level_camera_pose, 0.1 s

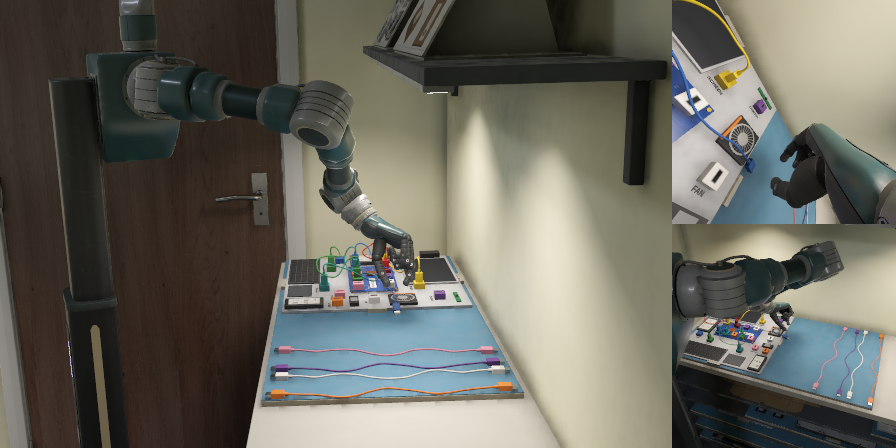R 112 508 1645, 4 88 -47, 100 -3 2, 13, tips 15 27 124, 15 67 125, 6 44 74, -10 40 66, -21 39 60. Camera 593, -1 23 97, 100 3 0
R528627661504588453600497502013t500500500i500500500m500500500r500500500l500500500

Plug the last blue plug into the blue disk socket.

R528632661504588453600497502014i500499500
